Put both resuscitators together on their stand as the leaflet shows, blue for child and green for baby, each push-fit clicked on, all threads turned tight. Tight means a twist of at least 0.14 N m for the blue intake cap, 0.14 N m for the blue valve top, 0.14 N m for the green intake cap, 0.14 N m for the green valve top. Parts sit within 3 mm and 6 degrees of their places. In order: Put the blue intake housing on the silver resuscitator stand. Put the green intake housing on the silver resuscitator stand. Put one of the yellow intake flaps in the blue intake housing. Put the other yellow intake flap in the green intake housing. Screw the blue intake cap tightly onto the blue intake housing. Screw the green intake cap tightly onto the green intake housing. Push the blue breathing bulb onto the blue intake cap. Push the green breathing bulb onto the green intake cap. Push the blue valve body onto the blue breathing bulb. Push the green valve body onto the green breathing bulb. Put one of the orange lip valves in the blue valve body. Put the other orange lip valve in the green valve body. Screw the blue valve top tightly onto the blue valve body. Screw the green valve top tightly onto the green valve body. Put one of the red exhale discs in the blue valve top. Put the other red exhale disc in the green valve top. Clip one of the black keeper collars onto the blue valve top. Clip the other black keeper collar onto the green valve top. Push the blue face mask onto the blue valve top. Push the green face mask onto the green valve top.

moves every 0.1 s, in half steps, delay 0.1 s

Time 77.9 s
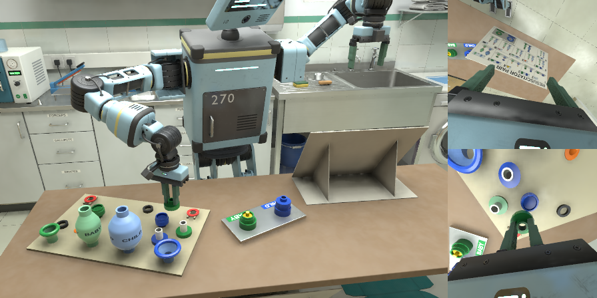C526 R463653469499600500404500529022e400572497 L622562541500600500595500531110e626519617

R614492490500440500500
R613492492500440500500
R614490490499442498500
R612488491500442500500e603496473
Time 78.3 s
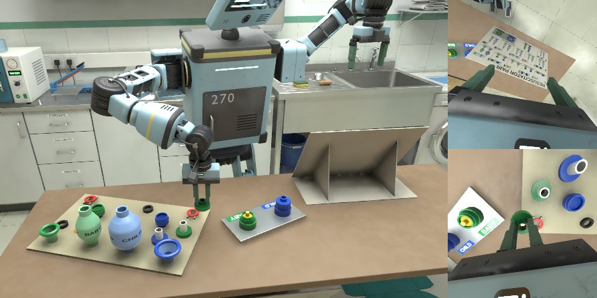C526 R488651466500600499401500485022e421572488 L622562541500600500595500531110e626519617

R608490492500444500500e602496480
R601492492499448498500e594504486
R584502493499456498500e578510494
R560510494500468500500
